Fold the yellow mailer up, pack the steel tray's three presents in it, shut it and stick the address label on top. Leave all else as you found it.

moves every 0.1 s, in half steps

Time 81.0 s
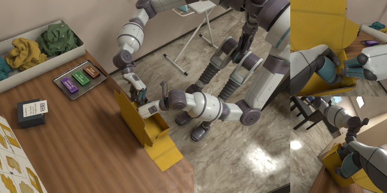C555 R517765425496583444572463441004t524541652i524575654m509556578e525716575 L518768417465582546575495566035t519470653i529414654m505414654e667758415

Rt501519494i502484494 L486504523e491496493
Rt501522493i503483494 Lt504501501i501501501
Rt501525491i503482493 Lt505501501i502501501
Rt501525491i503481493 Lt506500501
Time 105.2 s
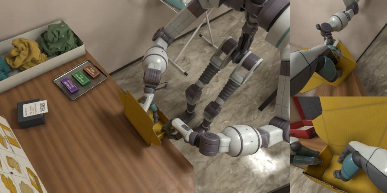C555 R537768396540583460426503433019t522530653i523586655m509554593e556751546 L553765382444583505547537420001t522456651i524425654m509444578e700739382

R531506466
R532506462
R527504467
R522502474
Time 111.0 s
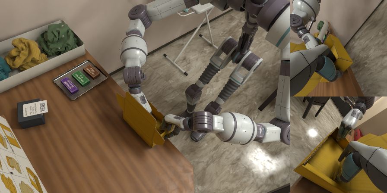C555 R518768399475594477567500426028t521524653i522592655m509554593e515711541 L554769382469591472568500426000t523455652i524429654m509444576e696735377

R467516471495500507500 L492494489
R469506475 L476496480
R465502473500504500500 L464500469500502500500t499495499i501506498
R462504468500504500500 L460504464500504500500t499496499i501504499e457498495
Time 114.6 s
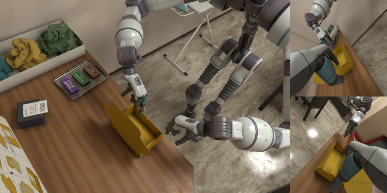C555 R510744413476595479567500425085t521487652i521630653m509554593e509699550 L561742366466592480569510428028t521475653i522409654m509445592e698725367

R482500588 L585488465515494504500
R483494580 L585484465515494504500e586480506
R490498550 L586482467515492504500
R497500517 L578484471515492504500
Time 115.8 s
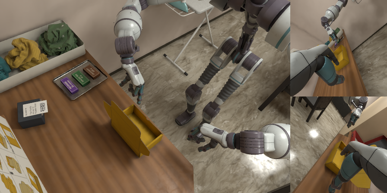C555 R508743426477595480567500425085t521486652i521630653m509554593e510696566 L583738357463592490572522435028t521475653i522409654m509445593e724718369

hold
hold
L500500502
B505496500
B513488500
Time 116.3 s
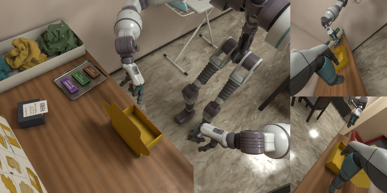C555 R507743426477595480567501425085t521486652i521630653m509554593e510696566 L583737358463592490572522435028t521475653i522409654m509445593e724718369

B522481500
B526477500
B523480500
B514487500
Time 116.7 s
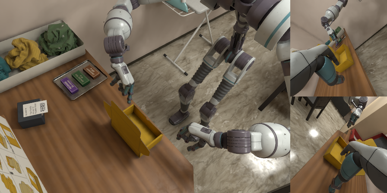C555 R493744427477595480567500425085t521486652i521630653m509554593e497696566 L568738358464593490572522435028t521475653i522409654m509445593e711718369

hold
hold
hold
hold
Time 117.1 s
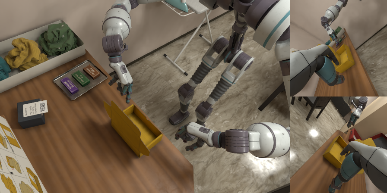C555 R494743427477595480567501426085t521486652i521630653m509554593e495696566 L569737358463592490572522435028t521475653i522409654m509445593e710718370

hold
hold
hold
R504496499
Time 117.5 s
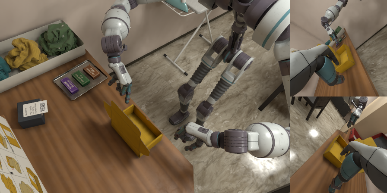C555 R492744427477595480567500425085t521486652i521630653m509554593e495696566 L568738358463593490572522435028t521475653i522409654m509445593e709718370

hold
hold
R460506517500500498500
R422508533499498496500
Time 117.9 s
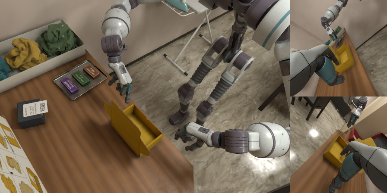C555 R490744427477595480567500425085t521486652i521630653m509554593e495695567 L568738358463592490572522435028t521475653i522409654m509445593e709718370

R404508542497498494500
R406510542497498494500
R405510540499498496500
R407508538499498496500
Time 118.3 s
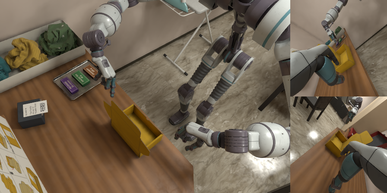C555 R470746436482596478568496427085t521486652i521630653m509554593e496694570 L568737358463592490572522435028t521475653i522409654m509445593e709718370

R407508538499498496500e495490497
R407510540499498496500
R405508540499498496500
R408510542499498496500
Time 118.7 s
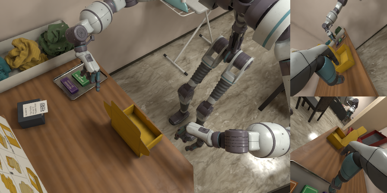C555 R450748445486596476569492428085t521486652i521630653m509554593e495694568 L568738358463592490572522435028t521475653i522409654m509445593e709718370

R407508540499498496500
R409510537499498496500
R409512537e485488456
R411518537502500498500e485486448
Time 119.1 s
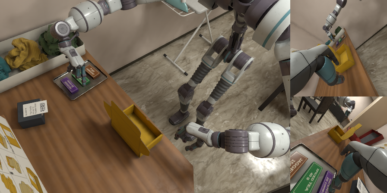C555 R430750453490596474570489430085t521486652i521630653m509554593e493693560 L568738358463592490572522435028t521475653i522409654m509445593e709718370

R430540530502500498500e491498445
R454562518e498510450
R479550510502500502500
hold
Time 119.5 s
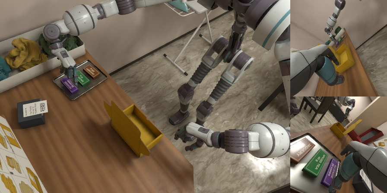C555 R420759458492596474570487430085t521486652i521630653m509554593e492694550 L568738358463593490572522435028t521475653i522409654m509445593e709718370

R500498500500500502500
hold
hold
hold
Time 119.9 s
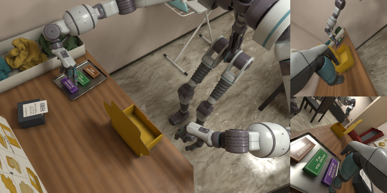C555 R420759458491596474571488430085t521486652i521630653m509554593e492694550 L568737358463592490572522435028t521475653i522409654m509445593e709718370

hold
R500502500
R498502500
hold
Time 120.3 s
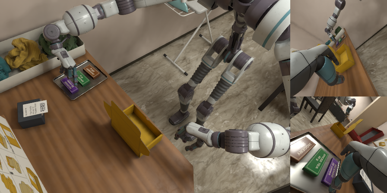C555 R419760458491596474571488430085t521486652i521630653m509554593e492694550 L568738358463592490572522435028t521475653i522409654m509445593e709718370

hold
hold
R498514500
R496530501500498500500
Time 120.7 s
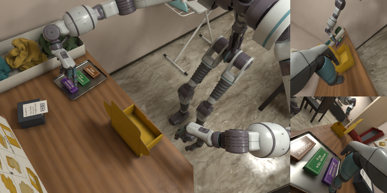C555 R419761458491596474571488430085t521486652i521630653m509554593e492694549 L568737358463592490572522435028t521475653i522409654m509445593e709718370

R494540501
R494538501
R499532496502500502500
R505522493505500505500
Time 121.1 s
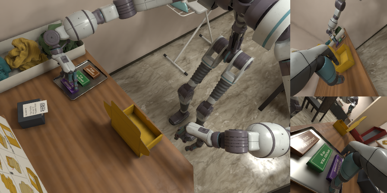C555 R418769457491596475571489431085t521486652i521630653m509554593e492696544 L568738358463593490572522435028t521475653i522409654m509445593e709718369

R507514491507500507500
R507510493508502509500
R503508493510504509500
R502508498510504509500
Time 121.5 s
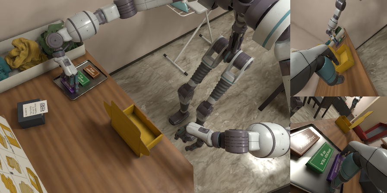C555 R419771456485597480571496429085t521486652i521630653m509554593e493697546 L568738358463592490572522435028t521475653i522409654m509445593e709718370

hold
hold
hold
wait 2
Rt500505501i500497501
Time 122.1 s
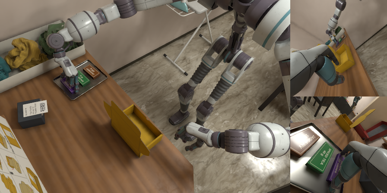C555 R419771456483597483570499429085t521486652i521630653m509554593e493697547 L568738358463592490572522435028t521475653i522409654m509445593e709718370

Rt500506501i500495501
Rt500505501i500496501
Rt500505502i500499501
Rt500509503i500495502m500500497
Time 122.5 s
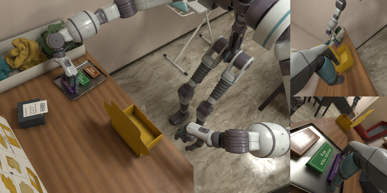C555 R419771456483597483570500429082t521490653i521629653m509554593e493697547 L568738358463592490572522435028t521475653i522409654m509445593e709718370

Rt500512503i500489503m500499496
Rm500500496
Ri500488503m500500496
R500488500t500511502m500500496
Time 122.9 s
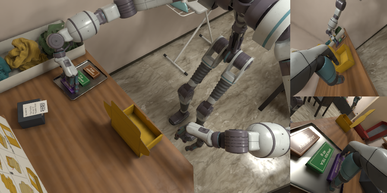C555 R419771456483597482570499429079t521491653i521627654m509554587e493697547 L568738358463592490572522435028t521475653i522409654m509445593e709718370

R500466500i500490503m500500496e492482513
R502436498
R506412499m500500496
R527412489
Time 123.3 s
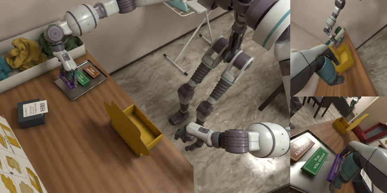C555 R420757456483597483570500429079t521491653i521627654m509554582e491693552 L568738358463592490572522435028t521475653i522409654m509445593e709718370

R557434476m500500496
R583464464500502500500e506496546
R592482458m500501498e507500543
R598492457500502498500e508506533
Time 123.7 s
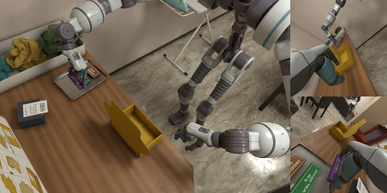C555 R438749448482597484569501428080t521491653i521627654m509555579e492690561 L568738358463592490572522435028t521475653i522409654m509445593e709718370

R601500459e508512525
R596494458e507508519
R596494458498502498500e508508513
R600498457e507510507
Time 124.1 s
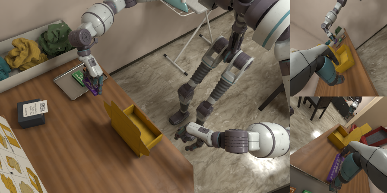C555 R459748439482597484568500427080t521491653i521627654m509555579e494692566 L568737358463592490572522435028t521475653i522409654m509445593e709718369

R598496455e504508501
R598496457
R598496457500502498500
R596496454
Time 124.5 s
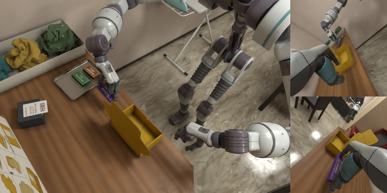C555 R480747430482597484567500426080t521491653i521627654m509555579e494694565 L568738358463592490572522435028t521475653i522409654m509445593e709718370

R593496450
R585498439
R575502427e498518440
R567504416e498516425
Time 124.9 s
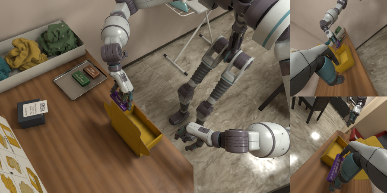C555 R497747416482597484567500426080t521491653i521627654m509555579e494699555 L568738358463593490572522435028t521475653i522409654m509445593e709718370

R561502413
R560502411
R562504413
R562504413498500500500
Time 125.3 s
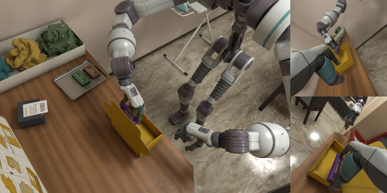C555 R511748397483597484567500426080t521491653i521627654m509555579e495703537 L568738358463593490572522435028t521475653i522409654m509445593e709718369

R561502413
R547502431e511506433
R523502468
hold
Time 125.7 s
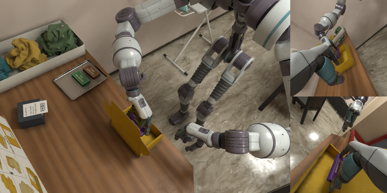C555 R519749385482597484567500426080t521491653i521627654m509555579e498705523 L568738358463592490572522435028t521475653i522409654m509445593e709718370

R497500505
hold
hold
R490530491
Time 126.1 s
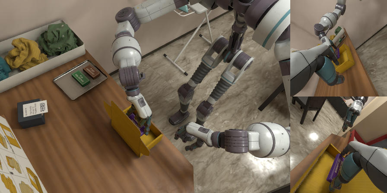C555 R518749385482597483567499426080t521491653i521627654m509555579e498705523 L568738358463592490572522435028t521475653i522409654m509445593e709718370

R479560483
R474576480
R474572480
R481562485
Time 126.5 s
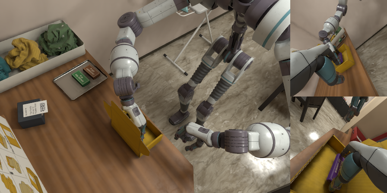C555 R513764381483597484567499426080t521491653i521627654m509555579e501710520 L568738358463593490572522435028t521475653i522409654m509445593e709718370

R488548492
R495536497
R498528500
R500516500
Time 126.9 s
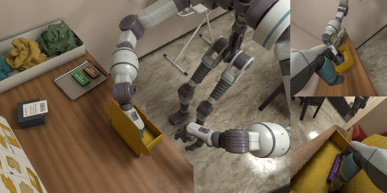C555 R512771380483597483567499426080t521491653i521627654m509555579e504713519 L568738358463592490572522435028t521475653i522409654m509445593e709718370

hold
hold
hold
R500504500502502502500t500505501i501495501
Rt500501500i500501500
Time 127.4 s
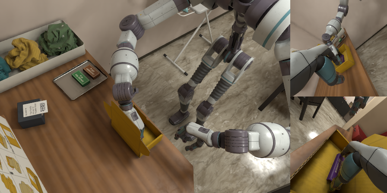C555 R512771380483597483567499426080t521491653i521627653m509555579e504713519 L568738358463592490572522435028t521475653i522409654m509445593e709718370

Rt500501500i500499500
Rt500501500
R500488500i500498501
R502462502e486480502
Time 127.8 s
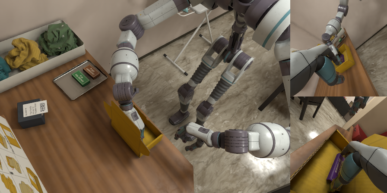C555 R512770381482597484566500425082t521490652i521629653m509555579e503713519 L568738358463592490572522435028t521475653i522409654m509445593e709718370

R510430509t500502501e477470510
R522404521t500500501i500498501m500500502e475464520
R519408541m500499507e474466539
R495426566m500500507
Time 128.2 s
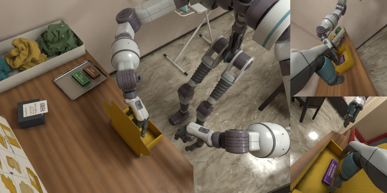C555 R515752387481597483566500425079t521490653i521625654m509554584e498706523 L568737358463592490572522435028t521475653i522409654m509445593e709718370

R466458587m500500508
R443478595i500501500m500500507
R431492599
R430498601m500500503
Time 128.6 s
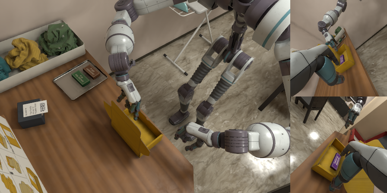C555 R503747407482597483566500425079t521491653i521625654m509554592e495702543 L568738358463592490572522435028t521475653i522409654m509445593e709718370

R430496601e494472596
R432498601e497470594
R431498597502498498500e502472583
R434504590503498495500e504476570
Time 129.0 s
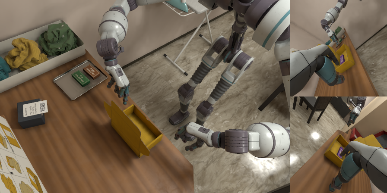C555 R489747428483597483567499426079t521490653i521625654m509554593e495696563 L568737358463592490572522435028t521475653i522409654m509445593e709718370

R435510586505498495500e506478560
R435512586506496497500e507478554
R435508586506496497500e507478552
R436510588505496495500e506480546
